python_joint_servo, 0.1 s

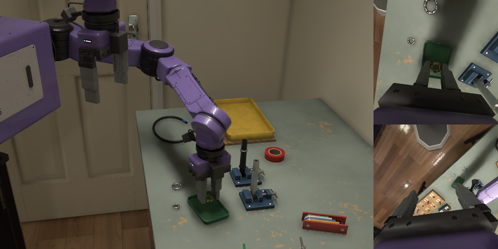R joints 151 15 58 92 116 102 -156, 424 -28 386, 0 0 -100, 0 100 0, 94. L joints 79 27 89 72 52 98 155, 588 137 48, 0 0 -100, 64 77 0, 29. Torso joints 763. Camera 887 -689 730, -35 81 -48, 92 40 0
right.servo_j([2.639, 0.260, 1.004, 1.606, 2.032, 1.775, -2.717])
right.gripper.move(0.094)
left.servo_j([1.382, 0.476, 1.561, 1.263, 0.914, 1.719, 2.713])
left.gripper.move(0.029)
torso.move(0.763)

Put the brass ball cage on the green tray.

left.servo_j([1.376, 0.474, 1.561, 1.258, 0.912, 1.710, 2.713])
left.gripper.move(0.027)
